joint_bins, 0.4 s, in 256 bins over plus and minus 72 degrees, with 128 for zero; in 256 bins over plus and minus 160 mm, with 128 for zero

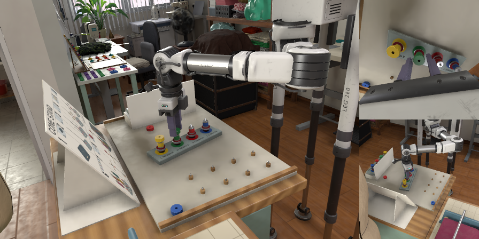R joints -51 98 86 113 81 90 -12, 690 -51 82, 0 -1 -100, -77 -64 1, 37. Torso joints 626. Base. Camera 1040 666 501, -41 -80 -44, -86 50 -10

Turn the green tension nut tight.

128 132 131 129 126 123 39 85 129 128 128 128
